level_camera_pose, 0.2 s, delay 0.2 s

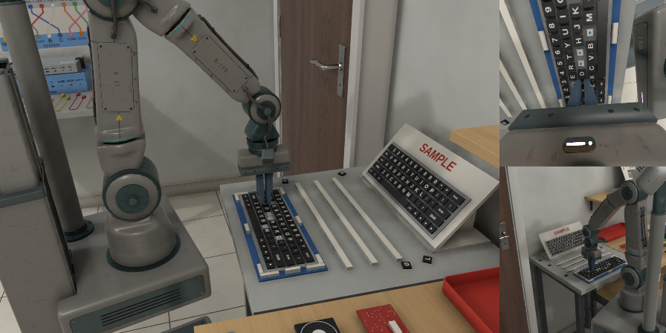R 12 487 830, 0 100 0, -98 0 -18, 5. Base. Camera 518, -2 44 90, 100 5 0
R503622457500600500402500482005 B500500500

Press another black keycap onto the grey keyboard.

R503625457500600500402500482008
